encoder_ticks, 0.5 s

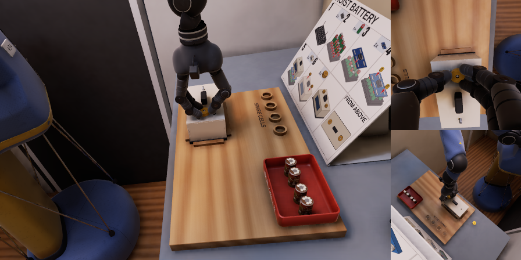R joints -11 125 3 125 -61 21 -7, 536 -540 119, 0 0 -100, -79 61 0, 12, tips 0 -18 175, 15 16 177, -15 17 177. Torso joints 539. Base. Camera 286 -1038 515, 30 71 -64, 86 -50 -15
1920,3467,2077,3474,1352,2285,1964,12,0,-18,175,15,16,177,-15,17,177,539,0,0,2048

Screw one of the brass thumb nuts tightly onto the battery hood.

1918,3455,2089,3473,1336,2282,2176,0,0,-2,169,15,7,174,-15,2,171,539,0,0,2048
